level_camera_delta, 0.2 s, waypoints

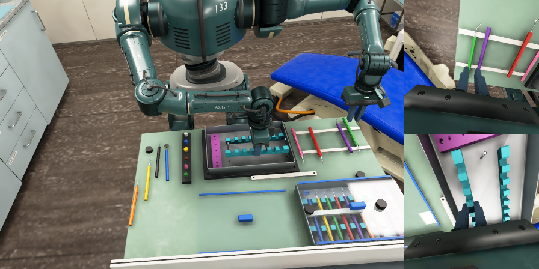R 118 743 624, -1 100 -1, -2 1 100, 14. L 455 721 725, -1 100 0, -100 -1 1, 14. Base. Camera 1647, -6 72 69, 100 8 0

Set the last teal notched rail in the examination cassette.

R501514501500499499486 L505511500500498500500 B500500500
